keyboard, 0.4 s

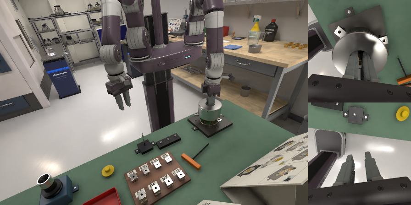R -173 357 555, 0 100 -1, -70 0 -71, 26. L 229 452 630, -1 100 1, -4 1 -100, 12. Base. Camera 1420, -6 54 84, 99 12 0

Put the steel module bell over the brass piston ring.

L> f27 z18
